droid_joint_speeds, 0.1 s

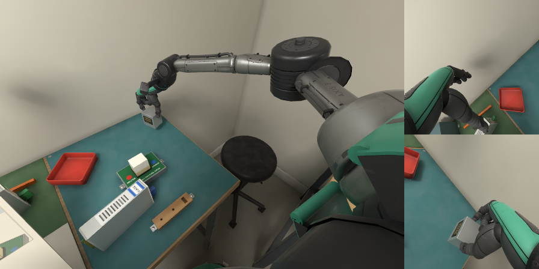R joints 92 36 -104 68 96 -39 -1, 644 -164 101, -1 0 -100, 85 53 -1, 32, tips 16 13 125, 14 77 125, 7 44 67, -10 40 59, -21 40 54. L joints 76 36 -43 98 50 -101 40, 560 172 334, 0 0 -100, -100 0 0, 96, tips 15 12 123, 21 -106 124, 4 -106 125, -13 -107 122, -28 -104 102. Torso joints 317. Base. Camera 95 -43 526, 59 -38 -71, -52 -85 3

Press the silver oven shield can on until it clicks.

[0.00, 0.15, 0.25, 0.28, 0.29, -0.28, -0.74, 0.83, 0.000, 0.000, 0.000, 0.000, 0.000, 0.000, 0.000, 0.000, 0.000, 0.000, 0.000, 0.000, 0.000, 0.000, 0.000, 0.00, 0.00, 0.00, 0.00, 0.00, 0.00, 0.00, 0.00, 0.000, 0.000, 0.000, 0.000, 0.000, 0.000, 0.000, 0.000, 0.000, 0.000, 0.000, 0.000, 0.000, 0.000, 0.000, 0.000, 0.000, 0.000, 0.00]
